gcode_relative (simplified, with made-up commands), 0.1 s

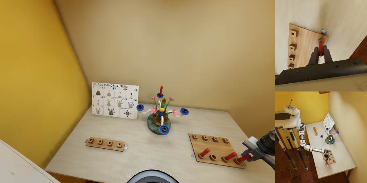R 644 -469 879, 0 0 -100, -69 -72 0, 17. Base. Camera 250 32 1484, 73 29 -62, 37 -93 0

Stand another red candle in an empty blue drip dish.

G91 G1 X0.1 Y0.0 Z3.4 A0.0 B0.0 C0.0 S0.0
